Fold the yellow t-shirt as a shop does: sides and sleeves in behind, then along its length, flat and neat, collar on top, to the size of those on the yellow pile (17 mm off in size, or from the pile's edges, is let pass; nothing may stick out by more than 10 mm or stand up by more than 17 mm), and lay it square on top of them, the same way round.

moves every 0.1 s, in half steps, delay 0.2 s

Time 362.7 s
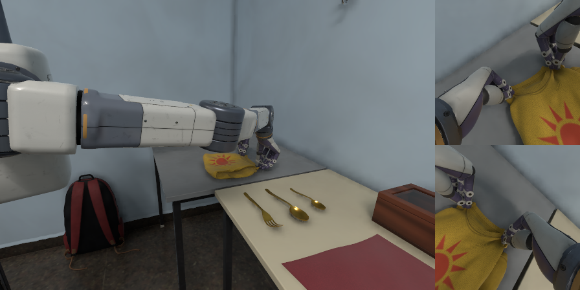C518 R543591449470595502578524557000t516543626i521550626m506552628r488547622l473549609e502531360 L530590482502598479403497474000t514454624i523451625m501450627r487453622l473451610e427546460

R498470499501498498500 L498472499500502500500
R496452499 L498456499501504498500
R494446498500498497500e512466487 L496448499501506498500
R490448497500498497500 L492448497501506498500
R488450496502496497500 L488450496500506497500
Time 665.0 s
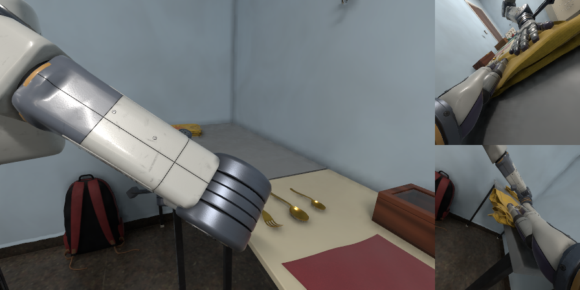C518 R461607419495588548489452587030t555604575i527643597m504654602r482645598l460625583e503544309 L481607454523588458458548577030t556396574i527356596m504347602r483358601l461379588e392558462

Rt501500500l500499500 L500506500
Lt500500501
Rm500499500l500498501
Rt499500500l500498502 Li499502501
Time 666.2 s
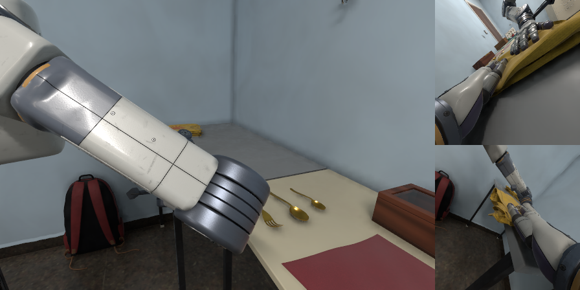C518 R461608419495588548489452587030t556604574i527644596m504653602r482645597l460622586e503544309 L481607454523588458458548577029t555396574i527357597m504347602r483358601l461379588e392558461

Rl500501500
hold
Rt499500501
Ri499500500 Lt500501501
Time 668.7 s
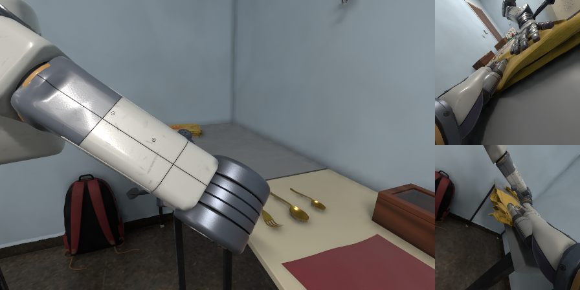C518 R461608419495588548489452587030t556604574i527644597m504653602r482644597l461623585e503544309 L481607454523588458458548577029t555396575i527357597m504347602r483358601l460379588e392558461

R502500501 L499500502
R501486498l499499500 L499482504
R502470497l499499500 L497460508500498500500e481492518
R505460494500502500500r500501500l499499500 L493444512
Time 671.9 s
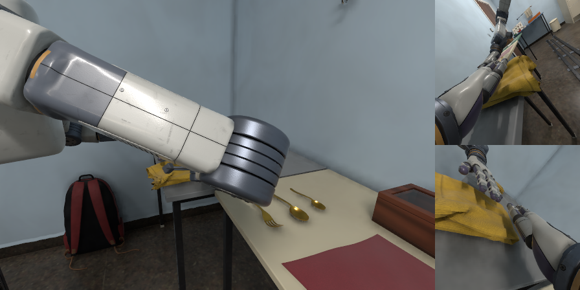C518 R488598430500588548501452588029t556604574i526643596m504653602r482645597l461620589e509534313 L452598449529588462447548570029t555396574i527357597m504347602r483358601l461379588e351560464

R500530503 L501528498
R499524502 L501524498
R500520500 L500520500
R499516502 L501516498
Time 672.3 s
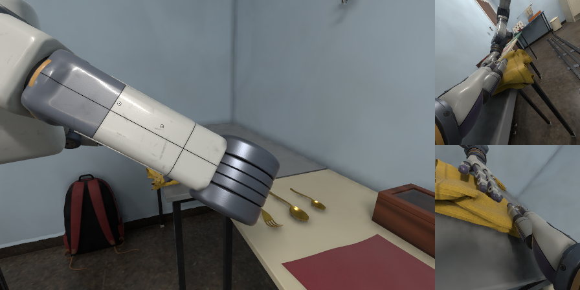C518 R488604431501588548501452588029t556604574i526643596m504653602r482645597l461620589e507539313 L452603448529588461447548570029t555396574i527357597m504347602r483358601l460379588e352562462

R500514503 L500514497
R500512500 L500510500
R500508500 L500508500r499497496
R500506500 L500506500r499497496l500498496
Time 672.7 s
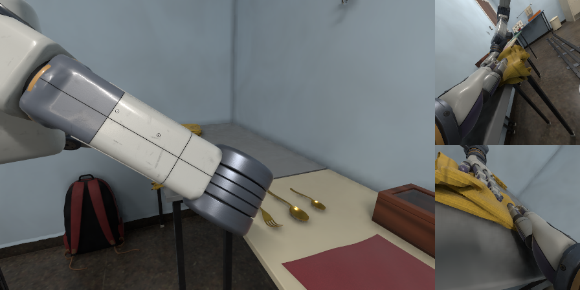C518 R488607431500588548501452588029t556604574i526643596m504653602r482645597l461620589e504543313 L452607448529588461447548570029t555396574i527357597m504347602r483357600l460379588e353563461

R500506500i500500501 L500506500r499497495l500500499
L500506500r500496494l500497495
Lr500496494l499497494
Lr500497495l499496493
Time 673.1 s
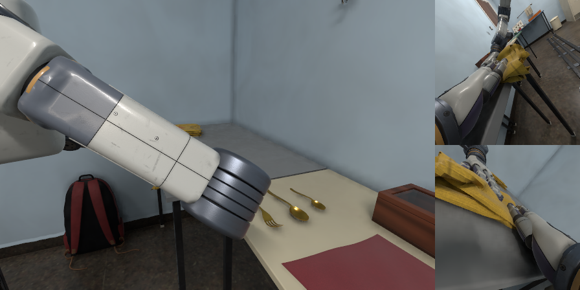C518 R488608431500588548501452588030t555604574i526644596m504653602r482645597l461620589e504543313 L452607448529587461447548570030t555396574i527356597m504346602r482356599l461379588e353564461

Ri501499501 Lt501500500r499497494l500499497
Rt500499501 Lr499497493l500499496
Lr499496491l499498494
Ri500499501 Lr500497495l499497492
Lr500501503l499499498
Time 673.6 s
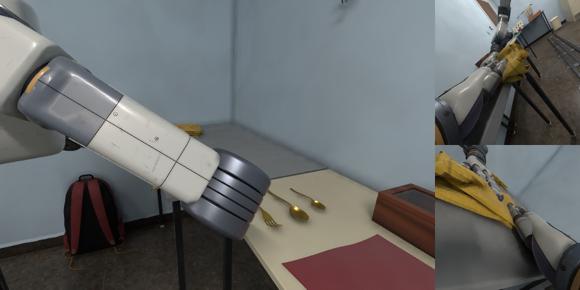C518 R488607431500587548501452587029t555604574i527644597m504653602r482645597l461620589e504543313 L452607448529588461447548570030t556396574i527356596m504346602r482353594l460377585e353564461

Rt501499501 Lt499500500r500503505l500501504
Li500501501m500501501r501505506
Lr501503504l501502504
hold
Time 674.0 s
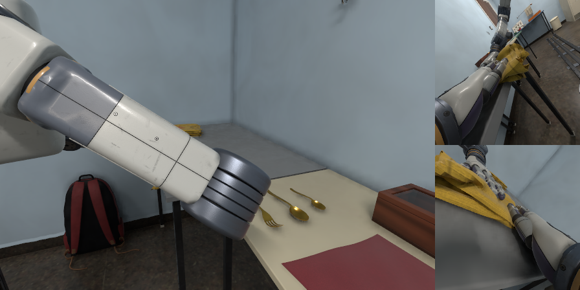C518 R488607431500587548501452587029t555604574i527643597m504653602r482645597l461620588e504543313 L452607448529588461447548570030t556396574i527356596m504346601r482353595l459375582e353564461

Lm500501501l500501501
Ri499499500 Lr500501501
Lr500501501
hold
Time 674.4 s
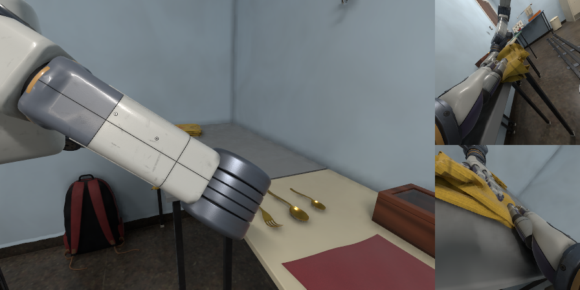C518 R488607431500587548501452587030t555604574i527643597m504653602r482645597l461620588e504543313 L452607448529588461447548570029t555396574i527357597m504346602r482355597l460377584e353564461

Lt501500500
Li500500501
Rt500499501i500500501
Rt499500501
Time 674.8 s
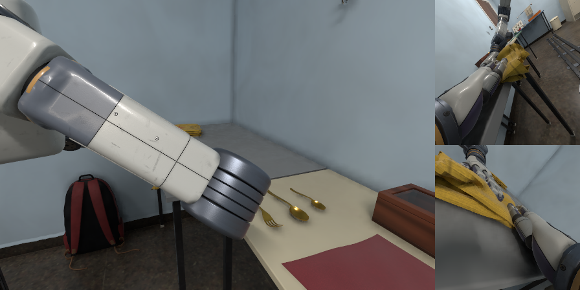C518 R488607431500588548501452588029t555604574i526643597m504653602r482645597l461621588e504543313 L452607448529588461447548570030t556396574i527356596m504347602r482355597l460377585e353564461

Lt499500500
Rt498500501 Ll501501501
Rt497500501
hold
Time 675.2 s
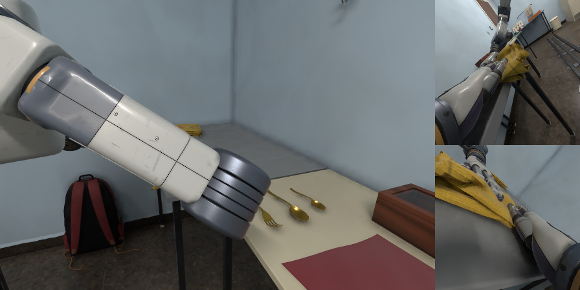C518 R488607431500588548501452587029t554604574i526643597m504653602r482645597l461621588e504543313 L452607448529588461447548570029t555396574i527356597m504347602r482355597l460377585e353564461

Rt497500501 Li501501500r500501501
Rt497501501i501500500 Lt499500501
hold
Lt498500501
Rt499500500 Lm500501501
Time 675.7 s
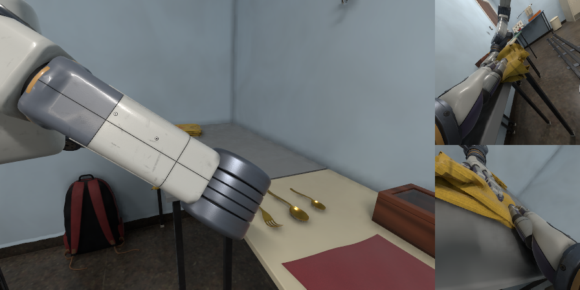C518 R488607431500587548501452587029t552605575i527643597m504653602r482645597l461621588e504543313 L452607448529588461447548570029t555396574i527357597m504347602r482355598l461378585e353564461

Ll500499500
Rt500499500 Lt499500500
Rl500499501 Li499500500l499500500
Rt499500500l499502497 Lt498499500i499500501l499500500
Rt498501500 Ll499499499
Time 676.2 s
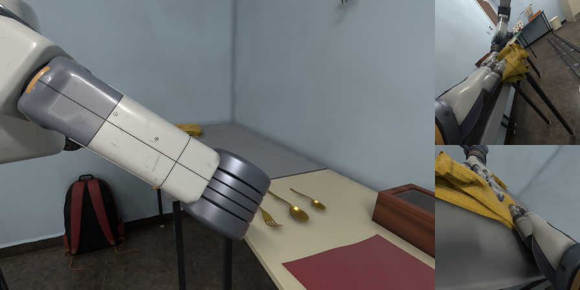C518 R488608431500587548501452587028t551605574i527644597m504653602r482645597l461621588e504543313 L452607448529588461447548570029t553396575i527357596m504347602r482355598l460376585e353564461

Lt499499499l500499498
Ri499500501 Li500501501l500498498
Rt500500501 Li500501501r501500500
Rt500499501l500502497
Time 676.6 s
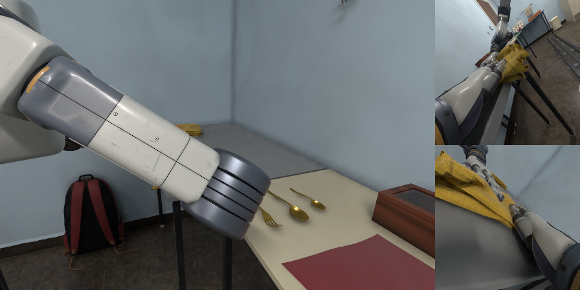C518 R488608431500588548501452588028t551605574i527644597m504653602r482645597l460621588e504543313 L452607448529588461447548570028t551395574i526356597m504347602r482355598l460377585e353564461

Rt501499501i500499500 Ll500499497
Rt500499501i500501499 Lt500501501
Ri501500500 Li500501501
R501492498498500499500 L500492500l500499497e497492510
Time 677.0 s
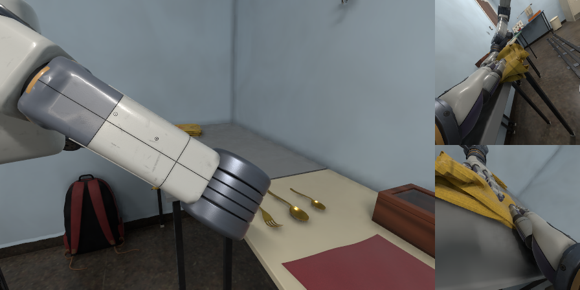C518 R488608431500587548501452587028t551605574i526643597m504653602r482645597l461620588e504543313 L452607448529588461447548570028t551395574i527356597m504347602r483355597l460376584e353564461

R501474498t499500501i500499501 L500474503503500502500t499500500l500499497
R504458498496500499500 L500458507506500502500t500500501m500500501l500499497
R504448495t501500500e534432511 L501448508t503500500i500500499m500499500l500499498
R504442491496500499500t504499500e532428507 L502444514504498501500t504501500r499500500l500499499
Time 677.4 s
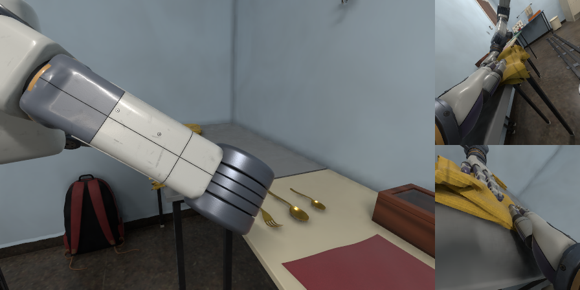C518 R488604431501588548501452588029t551605575i527644597m504653602r482645597l461620588e507538314 L452604448528588463447547570028t551395574i526357598m504347603r483355597l460377586e352561464

R507440488494500501500t505499499 L504440521506498502500t503501499i500499499m500499498
R510440487494500501500 L505440529506498502500m500498498
R512442484493500500500 L506442535506498502500t501500500l499499498
R514446481493500500500 L510444540506498502500t501500500
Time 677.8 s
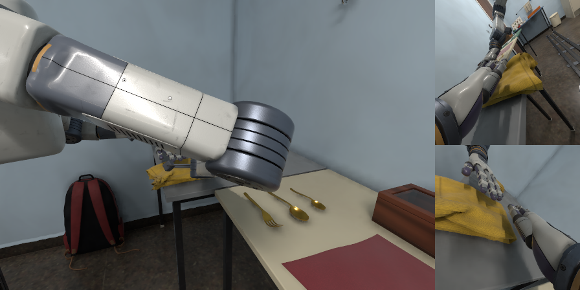C518 R489591428501589545501455589029t554604575i527644597m504653602r482645597l461620588e513523314 L453592452528590467446543572029t554396574i527356596m504347603r482355597l460377585e351556468

R516450479494500501500 L512450544506498505500
R518454476494500501500 L515454549506498505500m500501501l500499499
R518458476493500500500 L520458553508498503500
R518464476493500500500 L523466555506498502500
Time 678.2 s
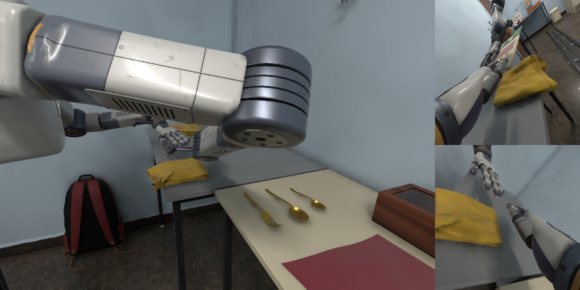C518 R493580424501591541501459591030t556604574i527644597m504653602r482645597l461620588e516508311 L455580462526592472443538573030t555396574i527356597m504345600r482355597l460378587e355551474

R518468479494500501500 L525470557506498502500m500501501l500498498
R517476480493498502500 L529476555508498503500
R516482482494500501500 L530482553508498503500
R516486485494500501500 L531488549506498502500
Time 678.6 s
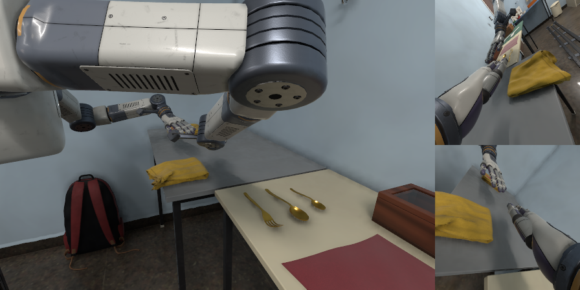C518 R496573419501593537502463593030t556604574i527644597m504653602r482645597l461621588e517500309 L459573472525594476442535574030t555396574i527356597m504346602r482355597l460377585e361548477

R512490487494500501500 L532490544506498502500
R509494492496500499500 L531494536506500502500
R508498493496500499500 L529498532504500501500
L520498523503498500500
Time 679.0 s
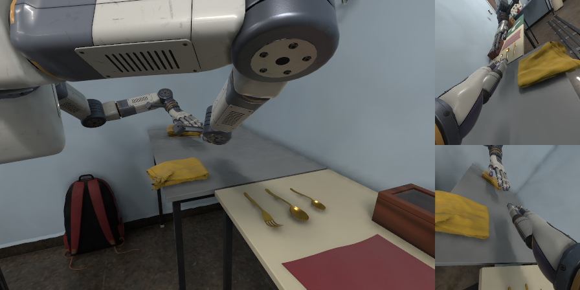C518 R499570415500594533502467594030t556604574i527644597m504653602r482645597l461621588e516491308 L467570484523595481440530574029t555396574i527356597m504347602r482355597l460376585e373543480

hold
hold
hold
hold
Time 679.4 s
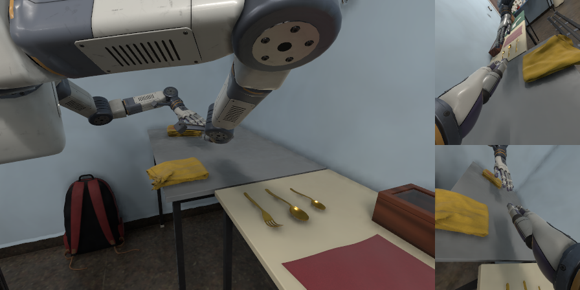C518 R500570415501595532502468595030t556604574i527644597m504653602r482645597l461621588e516489308 L470570488523596482440528575029t555396574i527356597m504347602r482355597l460376585e376542480

Li500501501l499499498
Rl500499501 Lt512510506i499506507m500503503r500501501
Rl499502497 Lt523535522i497517517m500514512r501507507l501500500
Lt513565540i496526522m500529519r503514512l504505506
Lt477587545i496527519m500535519r505528520l508511511
